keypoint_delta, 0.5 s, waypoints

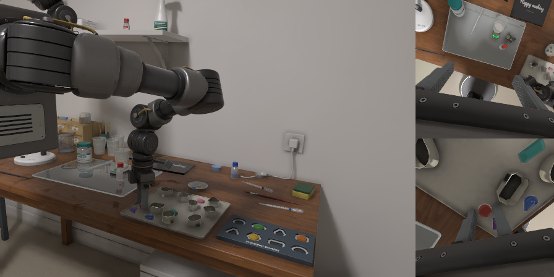R -192 428 863, 0 100 0, 49 0 -87, 31. L -467 48 1026, 7 97 25, 96 0 -28, 110. Base. Camera 1209, 1 22 97, 100 -6 0

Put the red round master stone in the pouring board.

R500499500503501495497501505 L500500500 B500500500
